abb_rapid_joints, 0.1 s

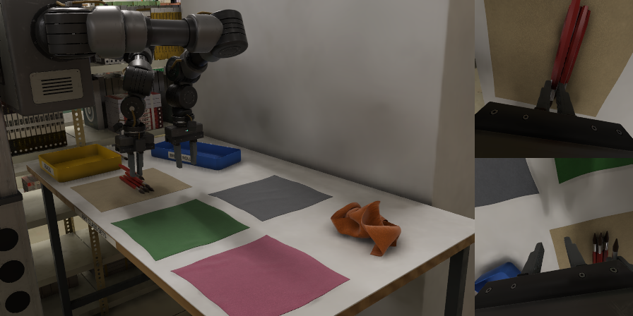R joints 89 12 -117 111 -65 -11 97, 422 -106 84, 0 0 -100, -100 1 0, 41. L joints 81 -10 -115 112 -69 -14 118, 291 -14 58, -7 0 -100, 100 -4 -7, 13. Torso joints 808. Base. Camera -282 -1322 514, 57 77 -29, 80 -60 -4
T_ROB_R: MoveAbsJ [88.8,12.4,-116.9,110.6,-64.6,-10.5,96.7], vmax, fine, tool0;
T_ROB_R: g_MoveTo 41.0;
T_ROB_L: MoveAbsJ [80.9,-9.6,-115.4,111.8,-69.0,-13.7,117.7], vmax, fine, tool0;
T_ROB_L: g_MoveTo 12.8;
Set_torso [807.9];
Set_base [0.0,0.0,0.0];

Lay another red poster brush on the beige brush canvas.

T_ROB_R: MoveAbsJ [88.8,12.4,-116.9,110.7,-64.6,-10.6,96.7], vmax, fine, tool0;
T_ROB_L: MoveAbsJ [78.9,-9.8,-116.8,109.6,-68.2,-15.0,115.7], vmax, fine, tool0;
T_ROB_L: g_MoveTo 9.2;
